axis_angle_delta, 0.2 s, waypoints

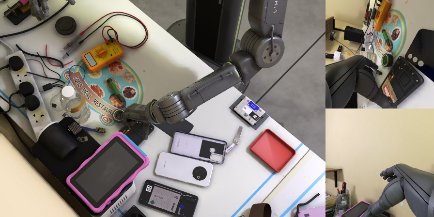R 477 -156 417, 34 79 -51, 86 -5 50, 81, tips 13 -10 103, 18 89 104, 3 90 105, -11 90 102, -24 88 86. L 547 69 53, 49 -7 -87, 13 99 -1, 61, tips 13 11 103, 13 -89 104, 5 -37 62, -8 -33 56, -18 -32 50. Base. Camera 904 445 1380, -32 -23 -92, -53 85 -3

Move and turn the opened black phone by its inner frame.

right position: 0.0 0.0 0.0; thumb: 0.0 0.0 0.0; index: 0.0 0.0 0.0; middle: 0.0 0.0 0.0; ring: 0.0 0.0 0.0; little: 0.0 0.0 0.0
left position: 1.8 -0.5 -1.4; rotation: 0.61 0.78 0.16 0.1; gripper: 6.1; thumb: 0.0 0.0 0.0; index: 0.0 0.0 0.0; middle: 0.0 0.0 0.0; ring: 0.0 0.0 0.0; little: 0.0 0.0 0.0
base: 0.0 0.0 0.0
